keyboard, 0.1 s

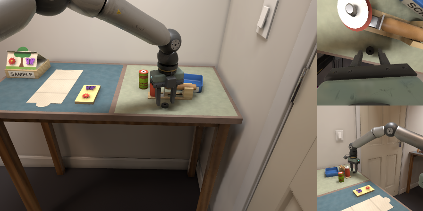R 41 437 700, 0 100 0, 94 0 35, 46. Base. Camera 466, 2 55 84, 100 -4 0

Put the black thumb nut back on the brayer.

> f3
